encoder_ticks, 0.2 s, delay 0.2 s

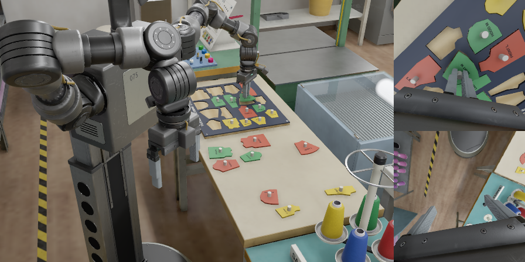R joints 147 37 -124 115 -76 41 167, 438 -295 435, 0 0 -100, 13 99 0, 110. L joints 88 115 -121 84 -58 4 -122, 85 753 49, 0 0 -100, -3 -100 0, 11. Torso joints 781. Base. Camera 910 -931 1033, -46 71 -54, 84 54 -1
3724,2469,632,3360,1186,2516,3951,110,3054,3352,677,3000,1384,2092,665,11,781,0,0,2048

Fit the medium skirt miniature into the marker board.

3723,2469,632,3360,1186,2516,3951,110,3058,3347,659,2994,1397,2096,660,0,782,0,0,2048
